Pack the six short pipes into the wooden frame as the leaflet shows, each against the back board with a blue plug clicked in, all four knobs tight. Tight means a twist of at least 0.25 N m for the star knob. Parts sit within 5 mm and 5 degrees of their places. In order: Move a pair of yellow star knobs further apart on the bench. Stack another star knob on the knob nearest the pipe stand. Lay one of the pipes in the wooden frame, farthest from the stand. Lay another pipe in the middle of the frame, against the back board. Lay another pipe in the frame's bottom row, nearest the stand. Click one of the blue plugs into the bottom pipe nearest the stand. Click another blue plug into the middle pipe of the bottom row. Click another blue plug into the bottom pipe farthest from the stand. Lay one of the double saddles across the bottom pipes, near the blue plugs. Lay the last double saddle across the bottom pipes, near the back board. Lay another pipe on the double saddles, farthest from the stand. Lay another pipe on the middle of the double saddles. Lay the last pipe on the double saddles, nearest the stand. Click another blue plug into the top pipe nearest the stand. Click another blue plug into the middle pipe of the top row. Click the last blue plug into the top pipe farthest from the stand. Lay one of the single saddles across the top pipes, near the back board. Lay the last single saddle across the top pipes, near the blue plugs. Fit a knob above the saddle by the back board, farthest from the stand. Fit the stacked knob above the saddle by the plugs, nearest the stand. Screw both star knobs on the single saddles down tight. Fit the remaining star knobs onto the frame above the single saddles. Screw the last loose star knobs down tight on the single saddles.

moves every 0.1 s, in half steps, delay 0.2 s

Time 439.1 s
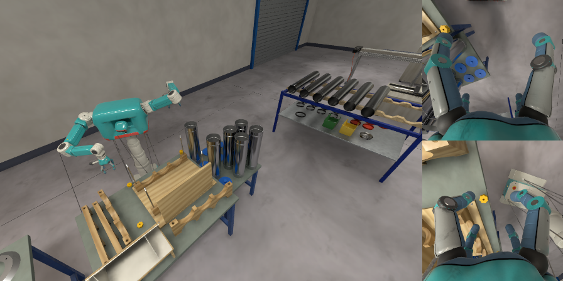C539 R272767492500600500527500596079t500454623i547500623m500546623r453500623e202723508 L397719660500600500414500552126t500580618i581500618m500419618r419500618e414666590

R498498498 B507490428
L500500502 B508488429
B508485433
B508483436
B509481435
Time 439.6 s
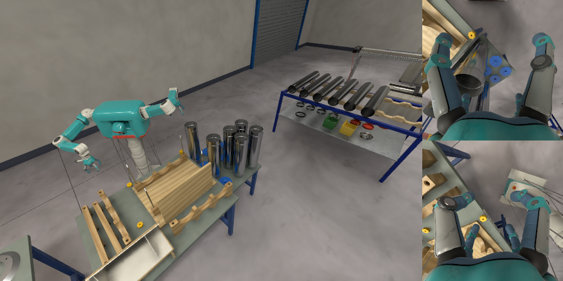C539 R237767495500600500558500581079t500454623i547500623m500546623r453500623e178723531 L410719613500600500436500577126t500580618i581500618m500419618r419500618e405666545

B509479440
B507477448
B506475454
L503498506 B505473460
B504471469
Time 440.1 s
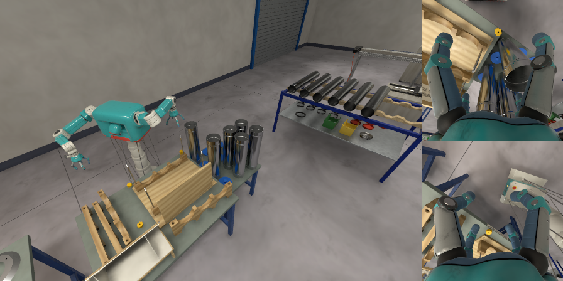C539 R212767504500600500577500564079t500454623i547500623m500546623r453500623e163723557 L410719575500600500458500591126t500580618i581500618m500419618r419500618e385666507

B503469475
L500498502 B502468483
R502498500500498500500 B501467491
B499466496
L503498506
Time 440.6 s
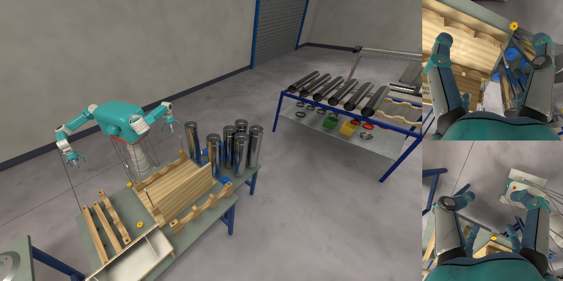C539 R200768510500600500584500554079t500454623i547500623m500546623r453500623e159723569 L405719555501600500469500595126t500580618i581500618m500419618r419500618e373666491

R502496504 B492465499
B482465494
B472468469
L501498506 B465470458
R499496504 L500498502 B457471452
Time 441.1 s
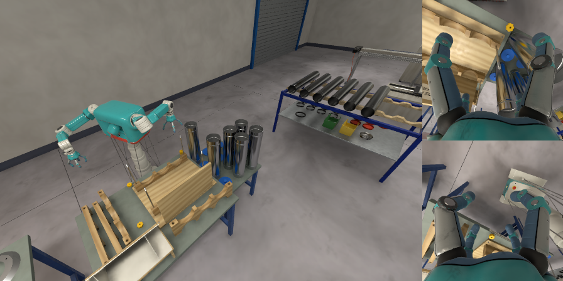C539 R206768513500600500582500557079t500454623i547500623m500546623r453500623e162723571 L409719565500600500466500594126t500580618i581500618m500419618r419500618e378666500

L502498500500500502500 B449472447
B442472444
B437473442
B433473440
B430474438
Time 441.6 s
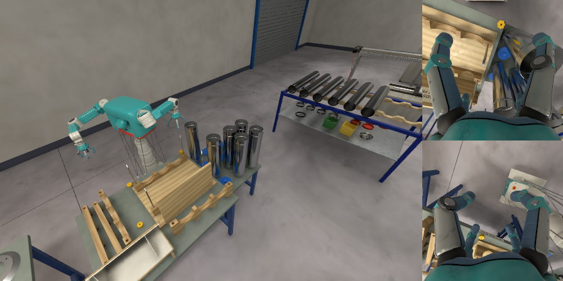C539 R211767544500600500587500549079t500454623i547500623m500546623r453500623e173723605 L418719576500600500476500597126t500580618i581500618m500419618r419500618e382666514

B428474437
R500498502 B428474437
B429475437
B432475438
B435475440
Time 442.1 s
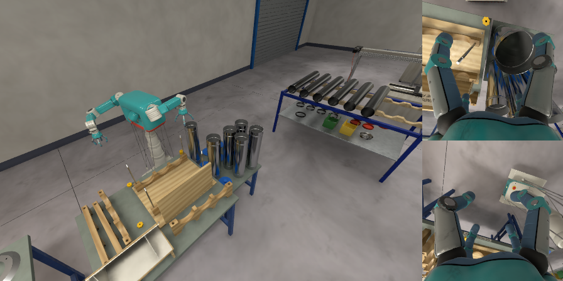C539 R224767588500600500593500537079t500454623i547500623m500546623r453500623e193723650 L434719591500600500489500599126t500580618i581500618m500419618r419500618e388666533

B441475443
B448475446
B456475449
B464475454
R500498498 B473475459
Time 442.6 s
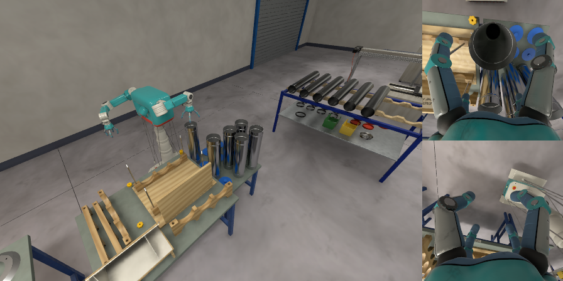C539 R236767617500600500596500528079t500454623i547500623m500546623r453500623e212723683 L445719601500600500498500600126t500580618i581500618m500419618r419500618e395666547

B483475463
L500498500
R498500498
hold
L504500501
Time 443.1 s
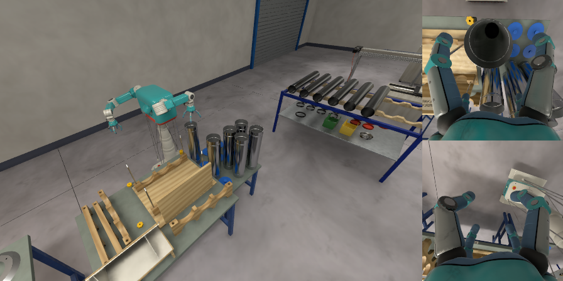C539 R236767626500600500598500522079t500454623i547500623m500546623r453500623e218723696 L444719597500600500504500600126t500580618i581500618m500419618r419500618e392666548

hold
R502496502
hold
hold
hold
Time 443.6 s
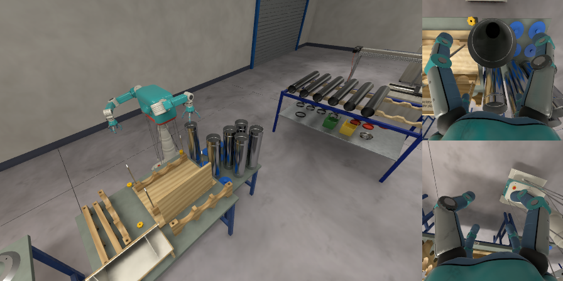C539 R236768627500600500598500522079t500454623i547500623m500546623r453500623e218723697 L444719597500600500505500600126t500580618i581500618m500419618r419500618e391666548

hold
R500500502 L500500502e497494504 B500500500
R500514500e498508500 L500512500e488480514
R500530502e496518500 L500528500e483478522
R502540502e496530500 L500540502e483486526
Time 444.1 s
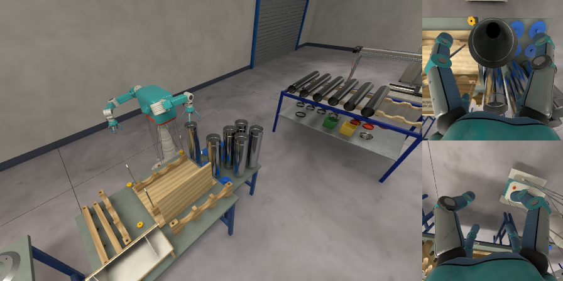C539 R236770627500600500598500521079t500454623i547500623m500546623r453500623e218724697 L444721597500600500505500600126t500580618i581500618m500419618r419500618e390664550

R502544500e496536500 L502546502e487494526
R500540500e496534499 L502542500e489500526
R500530500e494530499 L500530500e489506524
R500512502 L500514502e491494521
Le496488515
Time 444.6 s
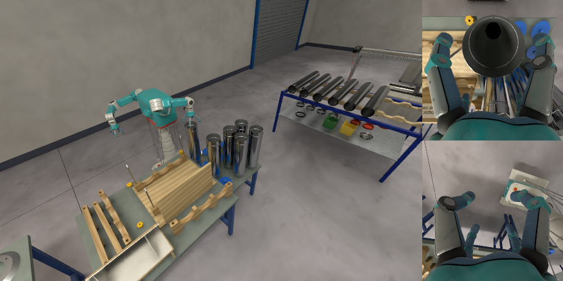C539 R236781627500600500598500521079t500454623i547500623m500546623r453500623e217733697 L444732597500600500505500600126t500580618i581500618m500419618r419500618e386662557

hold
hold
hold
L491512511t500504498i504500498m500497498r496500498
L485524522t500506496i506500496m500494496r494500496
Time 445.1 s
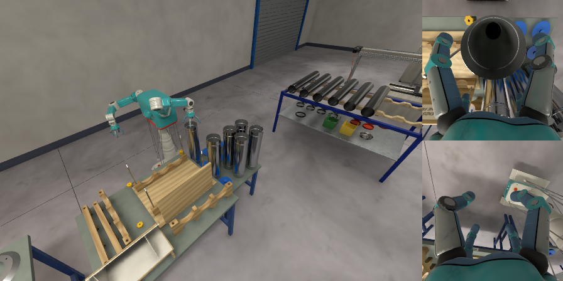C539 R236781627500600500598500521079t500454623i547500623m500546623r453500623e216733697 L444732597500600500505500600126t500580618i581500618m500419618r419500618e386661558

L485534522
L490538517
R502498500 L495538509
L498534502
L500520502
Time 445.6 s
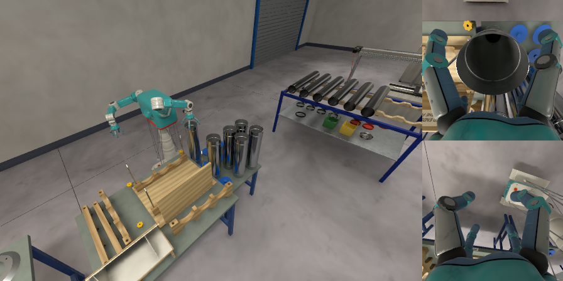C539 R236781627500600500598500521079t500454623i547500623m500546623r453500623e216733697 L441743601500600500505500600126t500586614i586500615m500413614r414500615e389661559

hold
hold
hold
Lt500492506i492500506m500509506r508500506
Lt500489508i488500508m500512508r512500508
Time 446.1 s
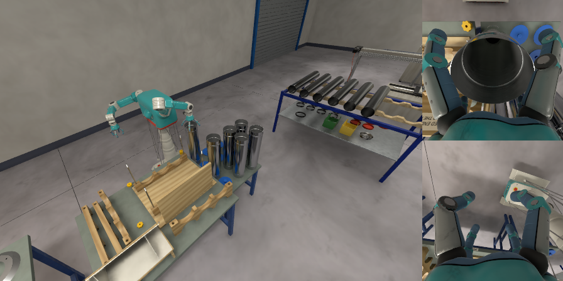C539 R236781627500600500598500521079t500454623i547500623m500546623r453500623e216733697 L441745601500600500505500600126t500586614i586500615m500413614r414500615e391661559

Lt500488508i488500508m500512508r512500508
Lt500489504i486500505m500513505r514500505
Lt500490501i485500502m500514502r515500502
Lt500493500i488500501m500502501r506500501
Lt500497500i502500500m500496500r496500500
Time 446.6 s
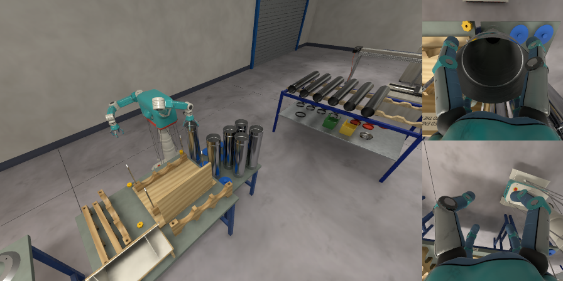C539 R236781627500600500598500521079t500454623i547500623m500546623r453500623e216733697 L441745601500600500505500600125t500569623i568500623m500430622r431500622e391661559

Lt500503500i491500503m500512503r511500503
Lt500493503i472500504m500536504r533500504
Lt500480504i453500500m500552500r550499500
Lt500474504i449500497m500549498r550500498
Lm500548499
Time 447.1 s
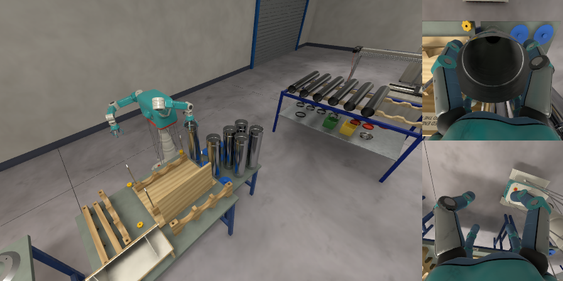C539 R236781627500600500598500521079t500454623i547500623m500546623r453500623e216733697 L441744601500600500505500600122t500569623i567500623m500433623r432500623e391661559

Lr550500498
hold
Li450501498r550501498
hold
hold
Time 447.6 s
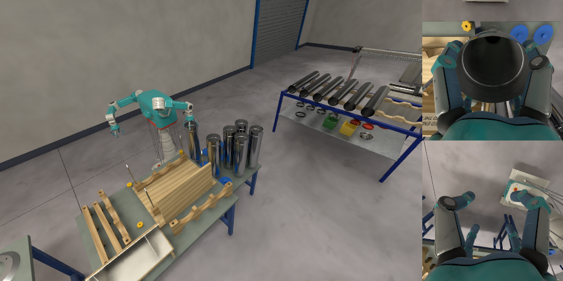C539 R236781627500600500598500521079t500454623i547500623m500546623r453500623e216733697 L441744601500600500505500600121t500568624i567500623m500433623r433500623e390661559

hold
L500474500i450501498r550501498
L502446500500502500500i450501498r550501498
L502420498500506496500i450502498m501548499r550502498
L499402492499510492500i450502498m501548499r550502498
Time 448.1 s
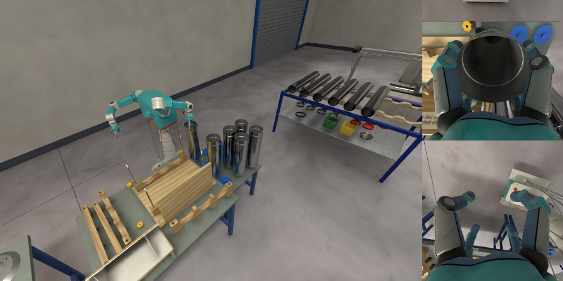C539 R237781627500600500598500521079t500454623i547500623m500546623r453500623e216733697 L441737601500600500506500600121t500568624i567500623m500433623r433500623e388660559

L498394480501520488500i450502498m501548499r550502498
L496396466500528484500i450502498m501548499r550502498
L494402454498532482500i450502498m501548499r550502498e425498511
L493410444496534484500i450502498m501548499r550502498e433500514
L492418433494534487500i450502498m501548499r550502498e440496520
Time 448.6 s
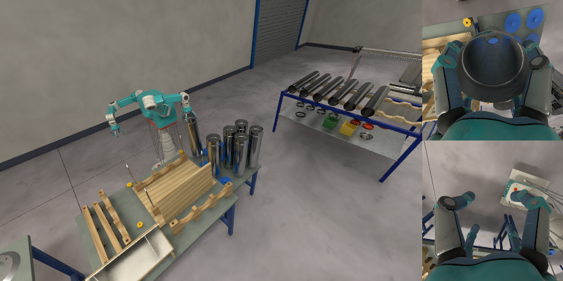C539 R236781627500600500598500521079t500454623i547500623m500546623r453500623e216733697 L440713593512599499526498597121t500568624i567500623m500433623r433500623e369658561

L487426425493532489500i450503498m501548499r550503498e444494523
L478438418489532489500i450503498m501548499r550503498e446498523
L469448413487530490500i450503498m501548499r550503498
L461456412484528488500i450503498m501548499r550503498
L449464416484526484500i450503498m502548499r550503498
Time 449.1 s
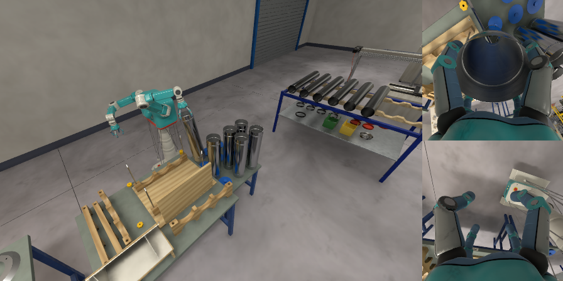C539 R237781627500600500598500521079t500454623i547500623m500546623r453500623e216733697 L434696571520597488554500584121t500568624i567500623m500433623r433500623e354658567

L433472428488524483500i450503498m502548499r549503498
L418480440490522483500i450504498m502548499r549504498
L409488449492522483500i450504498m502548499r550504498
L407490451494522483500i450504498m502548499r549504498
L408496455496520482500i450504498m502548499r549504498
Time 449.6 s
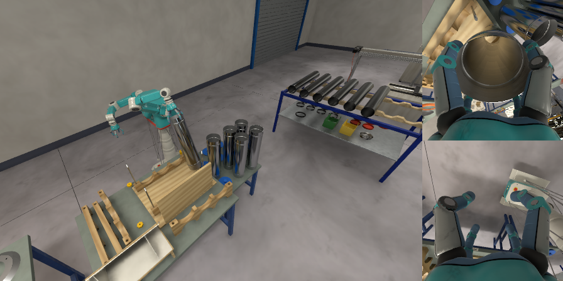C539 R236781627500600500598500522079t500454623i547500623m500546623r453500623e216733697 L414691551528592474572498569121t500568624i567500623m500433623r433500623e333669573

L408498457496520480500i450504498m502548499r549504498
L406500455496522480500i450504498m502548499r549504498
L406500455496522480500i450504498m502548499r549504498
L406500455498522480500i450504498m502548499r549505498e458582521
L408500453498522480500i450505498m502548499r549505498e472584505
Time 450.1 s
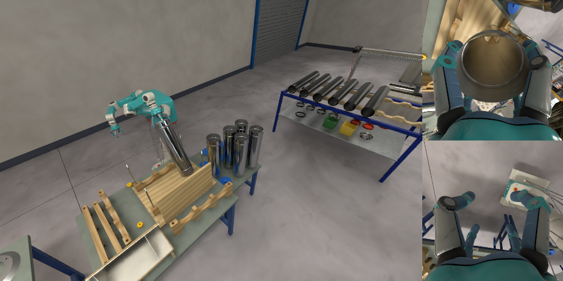C539 R236781627500600500598500522079t500454623i547500623m500546623r453500623e216733697 L385693536536587466584485551121t500568624i567500623m500433623r433500623e316686582

L409502451498522480500i449505498m502548499r549505498e478582505
L409500451498522480500i449505498m502547499r549505498e485568506
L409498453498522480500i449505498m502547499r549505498e489558505
L408498455498524480500i449505497m503547499r549505498
L408500455500524480500t501476503i449505497m503547499r549505498e493536509
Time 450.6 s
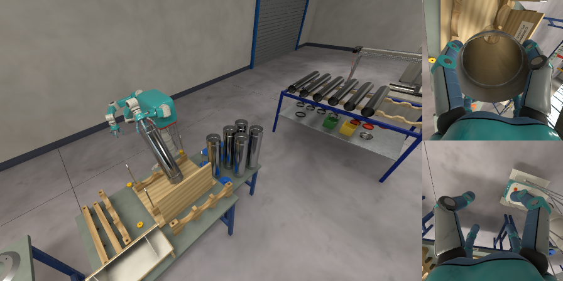C539 R237781627500600500598500522079t500454623i547500623m500546623r453500623e217733697 L359696521542582461590470532121t500568624i567500623m500433623r433500623e312705583

L408500455497524478500t501476503i449505497m503547499r549505498e497532504
L412508455495524476500t501476503i449505497m503547499r549505498e495532509
L424512453493524479500t501476503i449505497m503547499r549505498e495526511
L465516448492518481500t501476503i449505497m503547499r549505498e500520500
L509516442488510485500t501476503i449505497m503547499r549505498e507524489
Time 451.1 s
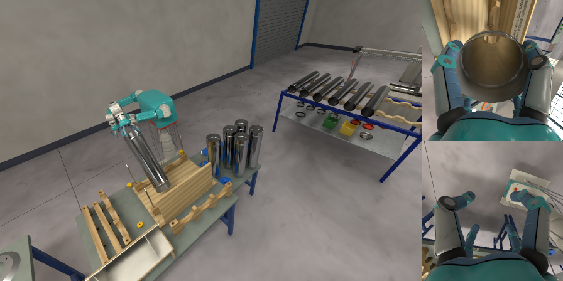C539 R236781627500600500598500522079t500454623i547500623m500546623r453500623e216733697 L336699509545577453589456512121t500568624i567500623m500433623r433500623e311711584

L540514447488504487500t501476503i449505497m503548499r549505498e513528476
L545508456489500491500t501476503i449505497m503547499r548505498e515522474
L527498476t501476503i449505497m503547499r548505498e508516487
L509494495t501476503i449505497m503547499r548505498e500514502
Lt501476503i449505497m503547499r548505498
